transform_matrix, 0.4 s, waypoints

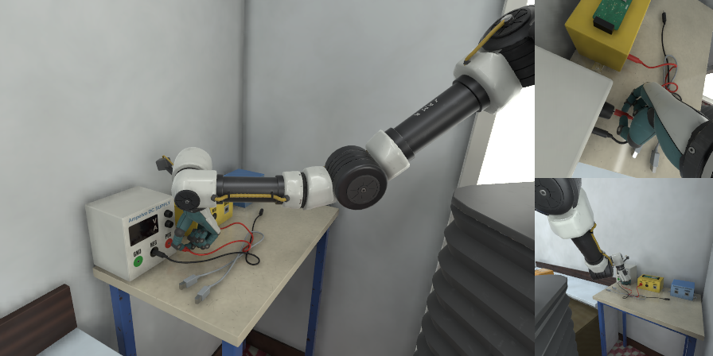R 561 -413 31, 45 13 -88, -66 -62 -43, 1, tips 16 35 106, 19 56 109, 7 46 62, -10 43 55, -22 42 50. Camera 545 250 442, -24 -91 -33, -97 24 4
matrix: 0.598 -0.661 0.454 0.561 -0.778 -0.615 0.129 -0.413 0.194 -0.430 -0.882 0.031; gripper: 0.001; thumb: 0.016 0.035 0.106; index: 0.019 0.056 0.109; middle: 0.007 0.046 0.062; ring: -0.010 0.043 0.055; little: -0.022 0.042 0.050

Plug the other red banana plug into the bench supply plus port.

matrix: 0.575 -0.662 0.480 0.566 -0.786 -0.610 0.100 -0.417 0.227 -0.435 -0.872 0.030; gripper: 0.000; thumb: 0.017 0.044 0.101; index: 0.021 0.044 0.101
